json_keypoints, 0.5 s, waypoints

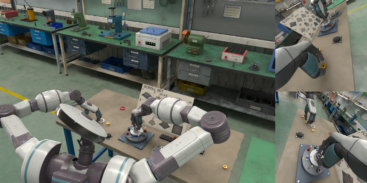R 665 -94 122, -1 1 -100, 69 72 -1, 21, tips 21 37 154, 34 79 155, 9 78 154. L 722 274 44, 0 0 -100, -35 94 -1, 31, tips 21 -32 153, 34 -83 154, 9 -84 155. Base. Camera -525 -457 1104, 83 25 -50, 29 -96 0
{"right": {"points": [666.9, -94.3, 241.6, 651.1, -108.6, 121.8, 679.7, -78.9, 121.5], "thumb": [21.0, 37.0, 153.6], "index": [34.1, 78.6, 154.6], "middle": [9.4, 78.5, 154.4]}, "left": {"points": [721.3, 275.0, 163.5, 713.0, 298.3, 43.4, 730.7, 250.6, 43.7], "thumb": [21.3, -32.3, 152.8], "index": [33.6, -83.4, 154.1], "middle": [9.0, -83.6, 154.5]}, "base": [0.0, 0.0, 0.000]}

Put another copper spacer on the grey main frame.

{"right": {"points": [705.8, -277.0, 215.1, 688.3, -288.3, 95.1, 723.4, -266.0, 95.1], "thumb": [21.0, 37.1, 153.6], "index": [34.0, 78.7, 154.6], "middle": [9.4, 78.5, 154.3]}, "left": {"points": [721.3, 274.7, 163.7, 713.1, 298.1, 43.5, 730.7, 250.5, 43.8], "thumb": [21.4, -33.0, 153.0], "index": [33.7, -84.0, 154.2], "middle": [8.7, -83.3, 154.1]}, "base": [0.0, -0.2, 0.000]}
